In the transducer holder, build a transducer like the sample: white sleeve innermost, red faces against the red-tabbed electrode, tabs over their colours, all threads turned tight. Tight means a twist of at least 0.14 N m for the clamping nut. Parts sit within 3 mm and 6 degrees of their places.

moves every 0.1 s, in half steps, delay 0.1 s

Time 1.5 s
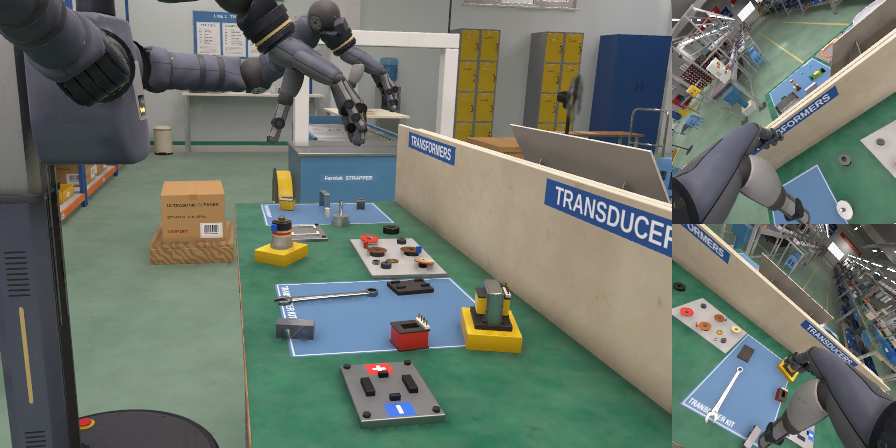C515 R496526469500600500598500519096t515488623i521606624m504606625r487607622l472604602e401472428 L522522608500600500402500481096t515512623i521394624m504394625r487393622l472396602e451507660

hold
Rm500498500
Ri498500500m500481499r500489501l500498501
Ri496500500m500456485r500458494l502476507
Ri495500500m502446462r502437467l506446496
Rm502461457r503452448l507440467
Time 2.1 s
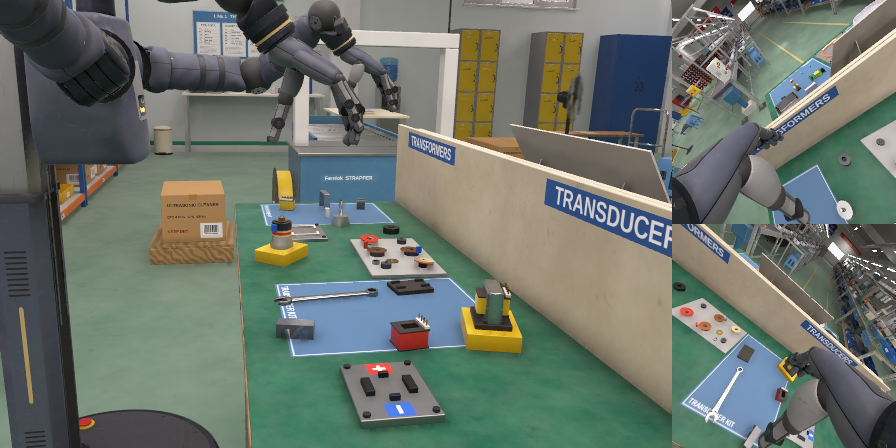C515 R496526469500600500598500519085t515488623i518605624m504570616r487574619l473587608e401472428 L522522608500600500402500481096t515512623i521394624m504394625r487393622l472396602e451507660

Ri498500500m502484471l505464455
Rl501491466
Rm500499494l500501485
Rm500500495r500500498l500501496
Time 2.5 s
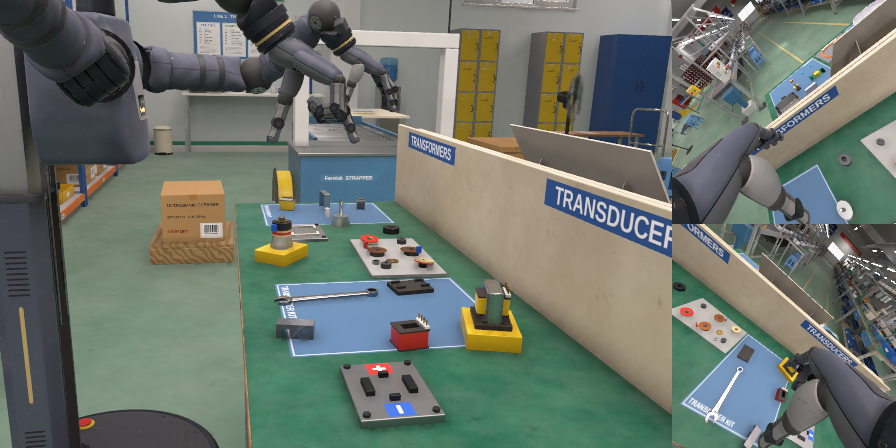C515 R496526469500600500598500519072t515488623i515605624m506543579r490540571l479538563e401472428 L522522608500600500402500481096t515512623i521394624m504394625r487393622l472396602e451507660

Rr500500496l500501498
R501504502r500500498
R503510503504500501500r500500498e507514494
R504516507507502502500e512524491
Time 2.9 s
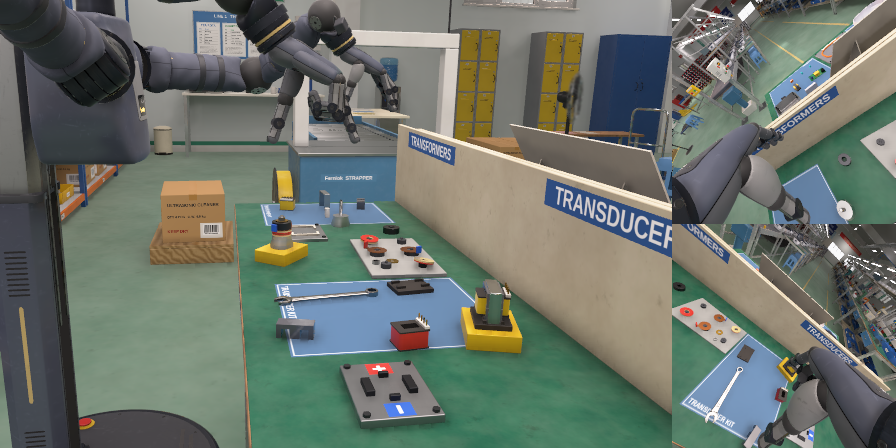C515 R496526469500600500598500519072t515488623i515606624m506543574r490540568l478539560e401473428 L522522608500600500402500481096t515512623i521394624m504394625r487393622l472396602e451507660

R507520511507502504500e515532488
R509526516509500504500r500500499e522538488
R512532522512500505500e525548485
R512536528512500507500e534554487
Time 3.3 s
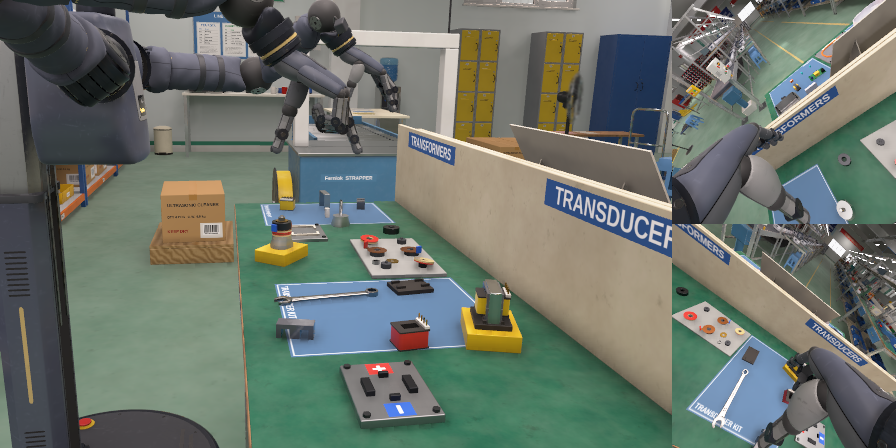C515 R498531473497600508598501518072t515488623i515606624m506543574r490540566l478539560e406481425 L522522608500600500402500481096t515512623i521394624m504394625r487393622l472396602e451507660

R514540536512500507500e539558490
R516544545514500507500e546562494
R520546557515498508500e553570496
R520546567513496509500
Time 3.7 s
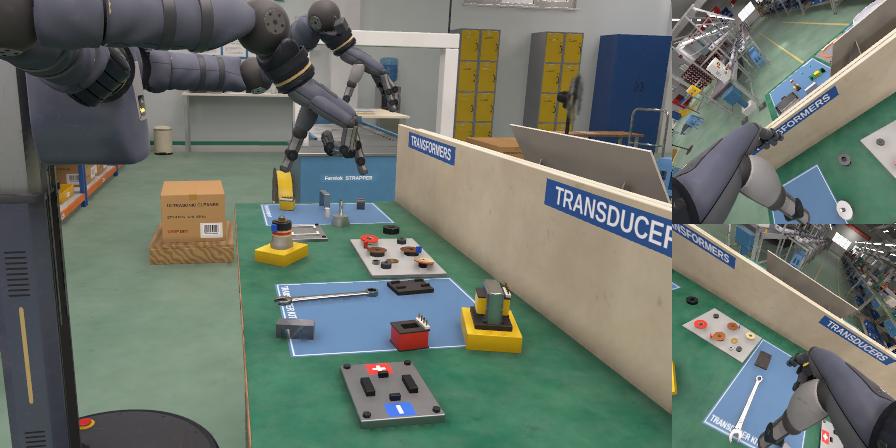C515 R501541482491598518598505519072t515488623i515606624m506543574r490540566l478539560e416496423 L522522607500600500402500481096t515512623i521394624m504394625r487393622l472396602e451507660

R519544578513494509500
R518542588511492509500e576572521
R515538600509492510500e581566530
R513532610508490508500e586556541
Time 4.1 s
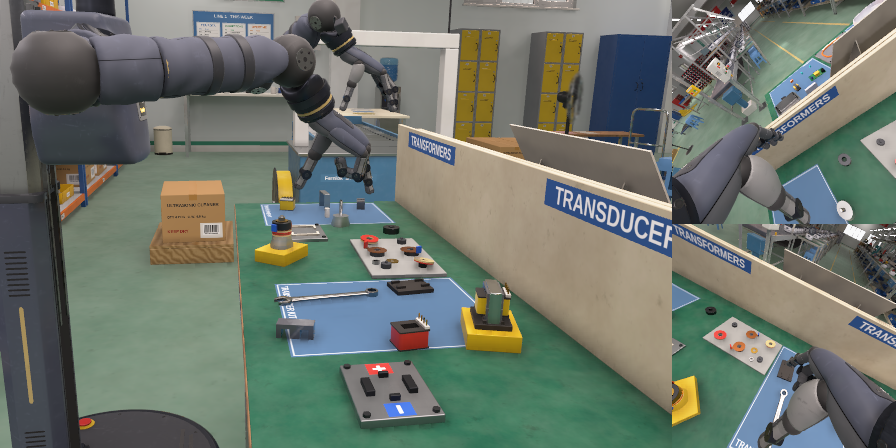C515 R505551501483595526596511525072t515488623i515606624m506543574r490540566l478539560e433511428 L522522607500600500402500481096t515512623i521394624m504394625r487393622l472396602e451507660

R509528618506488507500e586552549
R504524621502486506500e589548561
R497518627499486502500e587540568
R492510631498484501500e586530578
